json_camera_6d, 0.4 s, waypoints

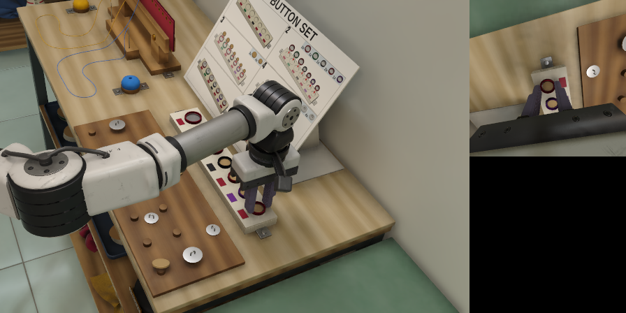R 44 85 1013, -9 73 67, -88 25 -40, 27. Camera 774, 10 -74 -67
{"arm": {"position": [0.044, 0.085, 1.013], "rotation": [0.460, 0.631, -0.625, -0.883, 0.252, -0.395], "gripper": 0.027}}

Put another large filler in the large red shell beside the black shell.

{"arm": {"position": [0.029, 0.075, 0.988], "rotation": [0.435, 0.606, -0.666, -0.896, 0.220, -0.385], "gripper": 0.027}}
